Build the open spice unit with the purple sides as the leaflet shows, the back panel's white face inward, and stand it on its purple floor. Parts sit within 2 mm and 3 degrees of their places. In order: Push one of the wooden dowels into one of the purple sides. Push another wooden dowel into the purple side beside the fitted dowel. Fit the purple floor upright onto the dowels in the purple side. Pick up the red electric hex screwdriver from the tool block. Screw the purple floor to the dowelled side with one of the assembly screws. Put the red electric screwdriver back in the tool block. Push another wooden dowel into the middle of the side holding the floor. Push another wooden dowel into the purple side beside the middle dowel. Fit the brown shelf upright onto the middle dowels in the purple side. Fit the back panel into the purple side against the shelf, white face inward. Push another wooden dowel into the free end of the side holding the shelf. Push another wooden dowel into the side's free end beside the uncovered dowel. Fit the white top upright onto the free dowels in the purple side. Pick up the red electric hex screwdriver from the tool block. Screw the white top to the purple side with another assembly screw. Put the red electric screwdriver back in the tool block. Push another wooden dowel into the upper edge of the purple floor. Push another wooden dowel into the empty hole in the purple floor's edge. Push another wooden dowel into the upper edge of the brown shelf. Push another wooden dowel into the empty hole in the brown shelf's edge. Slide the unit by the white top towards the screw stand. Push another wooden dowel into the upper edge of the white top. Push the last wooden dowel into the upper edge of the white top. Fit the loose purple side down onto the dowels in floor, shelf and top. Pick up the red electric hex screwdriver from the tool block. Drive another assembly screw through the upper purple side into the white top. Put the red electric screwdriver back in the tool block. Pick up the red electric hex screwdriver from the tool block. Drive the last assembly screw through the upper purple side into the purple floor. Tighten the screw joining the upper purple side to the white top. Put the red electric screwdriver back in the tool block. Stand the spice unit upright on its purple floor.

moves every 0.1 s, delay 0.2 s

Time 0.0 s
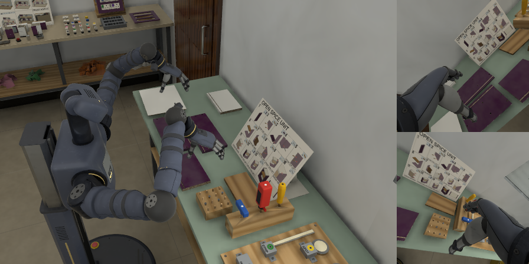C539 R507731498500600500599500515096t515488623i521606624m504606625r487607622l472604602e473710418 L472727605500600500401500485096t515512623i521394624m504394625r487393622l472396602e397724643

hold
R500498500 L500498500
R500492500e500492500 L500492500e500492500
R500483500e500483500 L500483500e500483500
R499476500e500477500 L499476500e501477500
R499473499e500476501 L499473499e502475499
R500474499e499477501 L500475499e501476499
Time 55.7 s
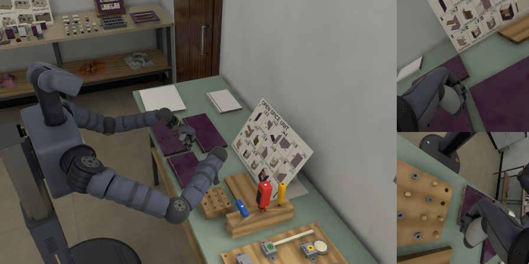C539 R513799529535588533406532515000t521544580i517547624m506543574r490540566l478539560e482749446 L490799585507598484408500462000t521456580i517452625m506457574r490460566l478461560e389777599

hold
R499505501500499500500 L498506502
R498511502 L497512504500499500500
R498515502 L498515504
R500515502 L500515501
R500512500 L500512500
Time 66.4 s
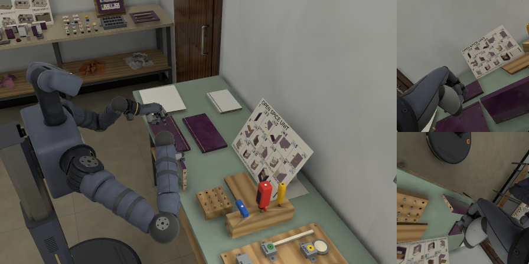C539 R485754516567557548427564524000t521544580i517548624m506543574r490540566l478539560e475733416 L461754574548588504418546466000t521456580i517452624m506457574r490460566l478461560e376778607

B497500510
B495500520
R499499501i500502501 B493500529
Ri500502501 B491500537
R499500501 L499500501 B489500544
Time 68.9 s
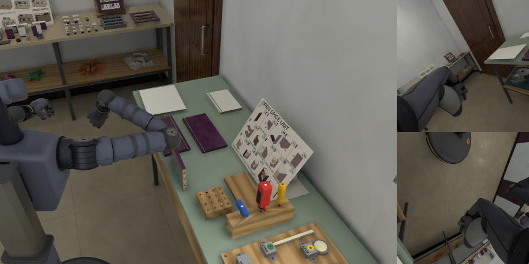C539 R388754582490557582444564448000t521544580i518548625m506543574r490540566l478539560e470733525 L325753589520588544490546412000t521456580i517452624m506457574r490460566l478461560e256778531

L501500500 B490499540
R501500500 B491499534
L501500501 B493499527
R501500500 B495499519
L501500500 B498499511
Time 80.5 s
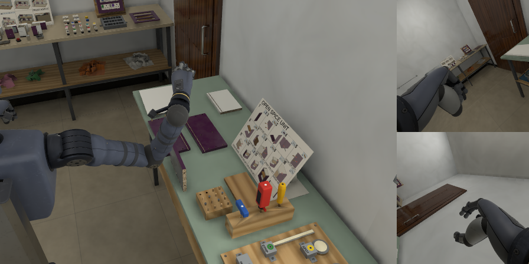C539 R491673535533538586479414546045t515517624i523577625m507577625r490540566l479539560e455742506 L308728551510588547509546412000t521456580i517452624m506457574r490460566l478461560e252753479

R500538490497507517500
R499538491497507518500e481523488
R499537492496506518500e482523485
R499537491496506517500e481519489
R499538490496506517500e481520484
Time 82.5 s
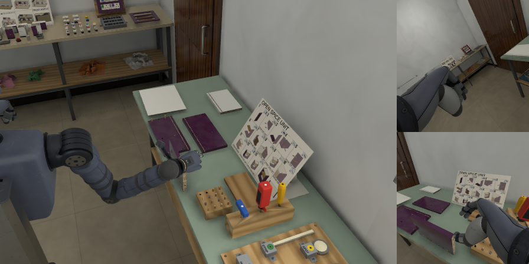C539 R490758514486577562589482543045t515517624i523577625m507577625r490540566l479539560e415773488 L308728551510588547509546412000t521456580i517452624m506457574r490460566l478461560e252753479

R496532505498503509500
R495524511499502503500
R496513509
hold
hold
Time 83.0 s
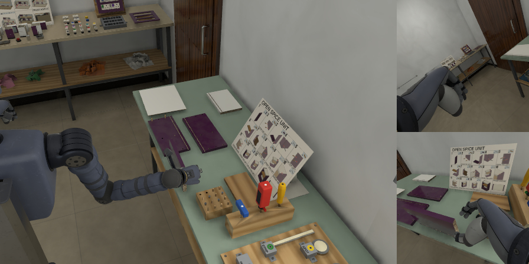C539 R488775516476576560593500537045t515517624i523577625m507577625r490540566l479539560e408774488 L308728551510588547509546412000t521456580i517452624m506457574r490460566l478461560e252753479

hold
hold
hold
hold
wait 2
R498507506500501500500
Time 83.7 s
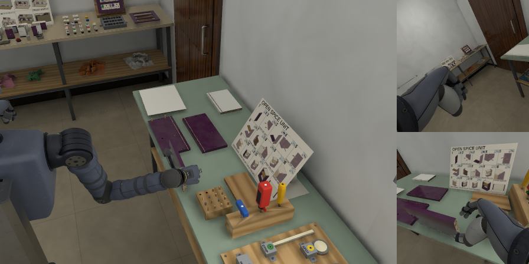C539 R488775516476577560593500537045t515517624i523577625m507577625r490540566l479539560e407774488 L308729551510588547509546412000t521456580i517452624m506457574r490460566l478461560e252753479

R496514512500503500500
R495517515500503500500
R495516515500503500500
R495515513
R496515512e488496508
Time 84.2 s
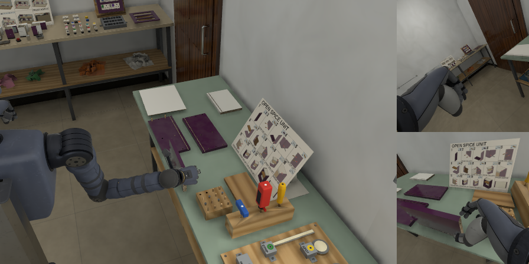C539 R486780520478577560594500534045t515517624i523577625m507577625r490540566l479539560e402773490 L308729551510588547509546412000t521456580i517452624m506457574r490460566l478461560e252753479

R496515512e490494515
R497514511e492492519
R498508507e495495513
Re498498505
hold
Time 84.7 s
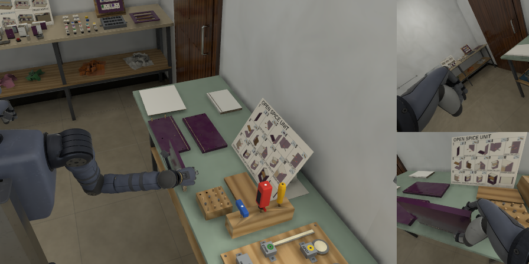C539 R484788527479576561595500533045t515517624i523577625m507577625r490540566l479539560e396771496 L308729551510588547509546412000t521456580i517452624m506457574r490460566l478461560e252753479

R500500499
Rt500504500i500496500m500497500
Rt500505500m500496500
Ri500495500m500496500
Rt500504500i500496500m500496500
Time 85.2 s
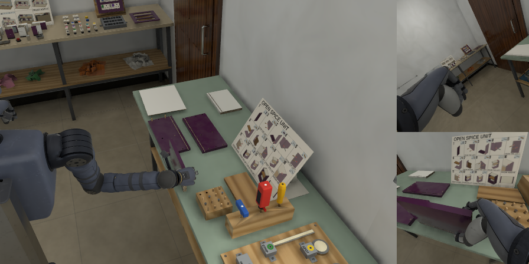C539 R484789527479577561595500533041t515519624i523575625m507576625r490540566l479539560e395770498 L308728551510588547509546412000t521456580i517452624m506457574r490460566l478461560e252753479

Ri500496500m500496500
Rt500503500i500496500m500496500
Rt500503500i500496500m500496500
Rt499503500i500496500m500496500
Rt499503500i500496500m500496500
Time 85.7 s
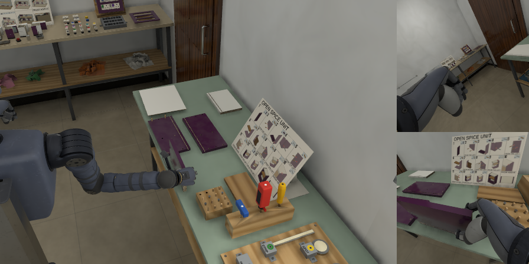C539 R484789527479577561595500533031t516524624i523569625m506570625r490540566l479539560e395770497 L308728551510588547509546412000t521456580i517452624m506457574r490460566l478461560e252753479

Rt500503500i500496500m500496500
Rt500504500i500496500m500496500
Ri500496500m500496500
Rt500504500i500495500m500496500
Rt500504500i500495500m500496500
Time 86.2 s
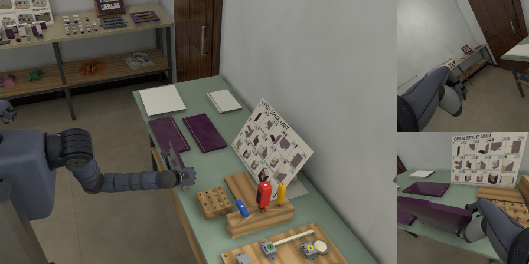C539 R484789527479577561595500533019t515529624i523562625m506563625r490540566l479539560e395770497 L308728551510588547509546412000t521456580i517452624m506457574r490460566l478461560e252753479

Rt500504500i500497500m500496500
Rt500499500i500501500m500496500
Rt501510497i499494498m500496498r500500499l500500499
Rt503530488i497485494m499488493r500500497l500500498
Rt506545475i496476489m498480488l500500497
Rt507548470i495475487m498478486r500500497
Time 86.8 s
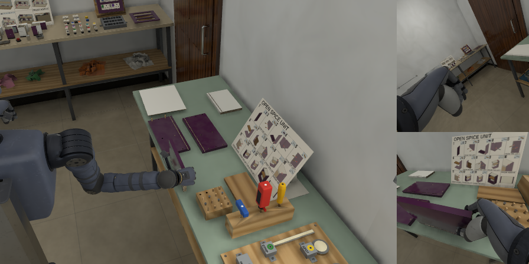C539 R484789527479577561595500533012t515531624i524558625m507559625r490540566l479539559e395770497 L308728551510588547509546412000t521456580i517452624m506457574r490460566l478461560e252753479

R500497500499500500500i496473486m498477486r500500497l501501497
R499486501493500497500r500500497
R498474504486500495500i495474487r500500497l501501498
R498469506482500494500r500500497l500500498
R498468506482500494500
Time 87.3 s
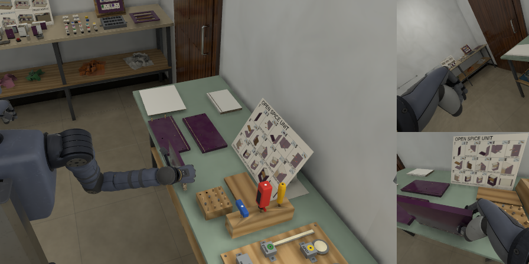C539 R484785528481581555595500533009t515534624i523558625m506559625r490540561l479540555e395770498 L308728551510588547509546412000t521456580i517452624m506457574r490460566l478461560e252753479

R498470506482500494500t508546471i495473486m499476486r500501497l500500498
R497473508482500494500
R497476509482500494500e508495510
R497477510482500494500r500501499l500501499
R496479511482500494500
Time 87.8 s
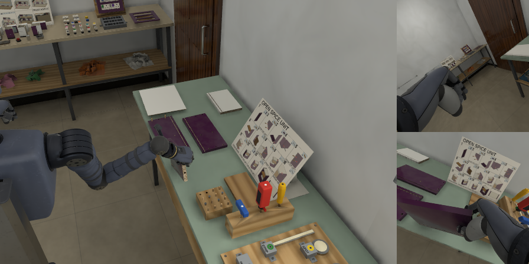C539 R483771530492597525595500532009t515534624i524558625m506559625r490541557l479540552e399769502 L308728551510588547509546412000t521456580i517452624m506457574r490460566l478461560e252753479

R496482512482500494500
R496485512482500495500r499501499l500501499
R496486512482500495500
R495486513482500494500
R495486513482499494500
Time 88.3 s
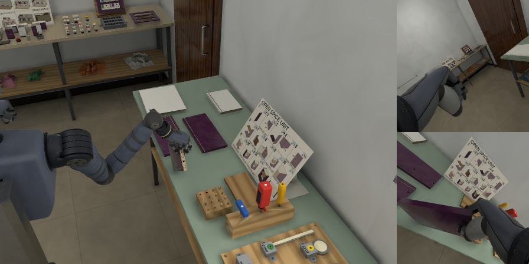C539 R481761535503600491595500532009t515534624i524558625m506559625r490542556l478542551e404766506 L308728551510588547509546412000t521456580i517452624m506457574r490460566l478461560e252753479

R495487514482499494500
R495489514483500494500
R495492515483500494500
R495494515483500494500
R495496515483500495500e497493511
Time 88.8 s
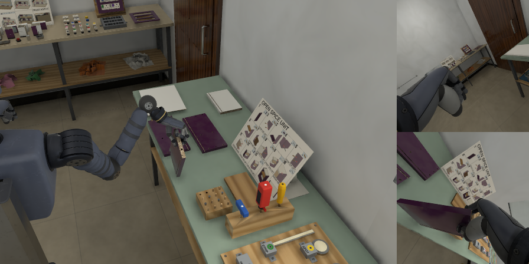C539 R479755542514590459595500533009t515534624i524558625m506559625r490542556l478542551e409763510 L308729551510588547509546412000t521456580i517452624m506457574r490460566l478461560e252753479

R495499515483500495500e493492512
R494502515482500494500e497495508
R494501516483499494500e501496505
R491492524490492496500
R487480533497485499500
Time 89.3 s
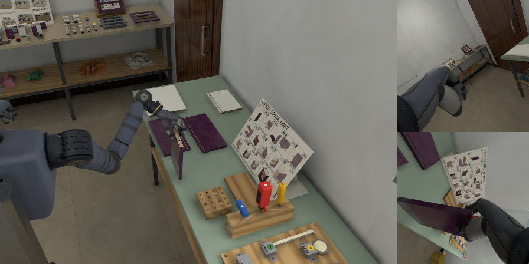C539 R477753549524569432595500533009t515534624i524558625m506559625r490542556l478542551e409760515 L308729551510588547509546412000t521456580i517452624m506457574r490460566l478461560e252753479

R484474538500482500500
R484473538501482500500
R485474538501481500500
R486474537500481500500
R487473537500482500500
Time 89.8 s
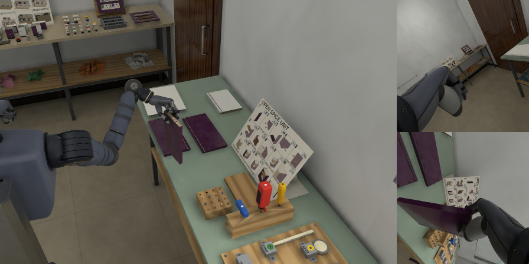C539 R470743567544565438582500558009t515534624i524558625m506559625r490542556l478542551e407754521 L308729551510588547509546412000t521456580i517452624m506457574r490460566l478461560e252753479

R486473537501482500500e502484514
R486474537501481500500
R486477537500481500500
R486481537500482500500
R486487537500482500500
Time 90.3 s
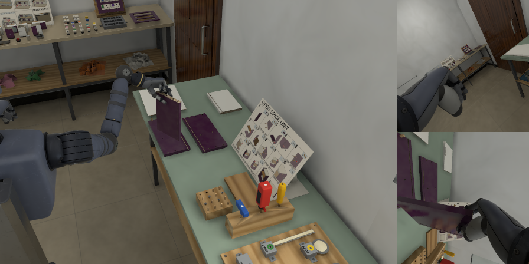C539 R463729589563565456557500582009t515534624i524558625m506559625r490542556l478542551e405746529 L308729551510588547509546412000t521456580i517452624m506457574r490460566l478461560e252753479

R486494537501481500500
R487502536501481500500
R487509536501481500500t507545472i494472486m499476485r500501500
R487514537500481500500
R487516537500481500500
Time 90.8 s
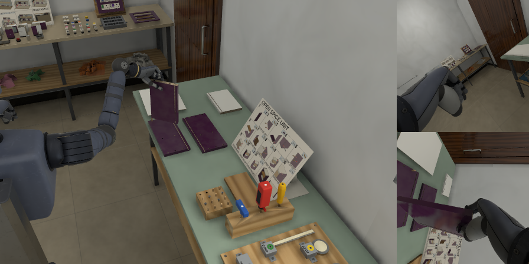C539 R456726610574564480526500596009t515534624i524558625m506559625r490542556l478542551e403739534 L308729551510588547509546412000t521456580i517452624m506457574r490460566l478461560e252753479

R487517537501482500500
R487517536501482500500
R488517536501481500500
R488517537501481500500
R489517536501481500500
